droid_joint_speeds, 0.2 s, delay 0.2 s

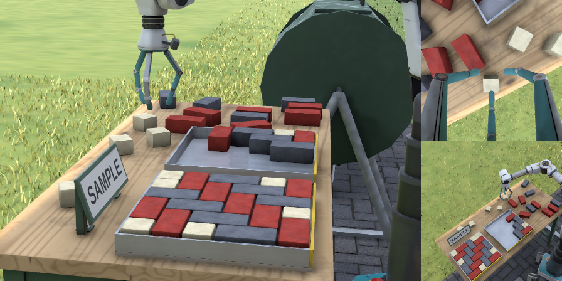R joints 100 36 -110 79 99 -77 33, 690 -265 85, -1 -1 -100, 99 12 -1, 66, tips 0 -39 200, 34 19 199, -34 19 199. Torso joints 341. Base. Camera 905 1600 518, -19 -94 -28, -98 19 2

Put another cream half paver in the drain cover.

[-0.06, -0.04, -0.02, -0.14, 0.01, 0.04, -0.08, 0.62, 0.000, 0.000, 0.000, 0.000, 0.000, 0.000, 0.000, 0.000, 0.000, 0.000, 0.000, 0.000, 0.00]
